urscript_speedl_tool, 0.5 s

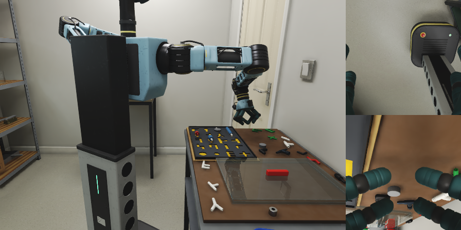R 383 360 1027, 16 91 -39, 92 1 39, 21, tips 19 -18 109, 19 18 109, -19 18 109, -19 -18 109. L -274 176 1340, 0 100 0, 86 0 -51, 112, tips 19 66 131, 19 -66 131, -19 -66 131, -19 66 131. Base. Camera 430, 0 29 96, 100 -1 0

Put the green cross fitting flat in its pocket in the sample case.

speedl(in_tool([-0.099, 0.129, 0.055, -0.18, 0.03, -0.41]), a=5) # right
rq_move(207) # right
set_thumb([0.000, 0.000, 0.000]) # right
set_index([0.000, 0.000, 0.000]) # right
set_middle([0.000, 0.000, 0.000]) # right
set_ring([0.000, 0.000, 0.000]) # right
speedl(in_tool([0.000, 0.001, 0.000, 0.00, 0.00, 0.00]), a=5) # left
rq_move(0) # left
set_thumb([0.000, 0.000, 0.000]) # left
set_index([0.000, 0.000, 0.000]) # left
set_middle([0.000, 0.000, 0.000]) # left
set_ring([0.000, 0.000, 0.000]) # left
set_base([0.000, 0.000, 0.000])
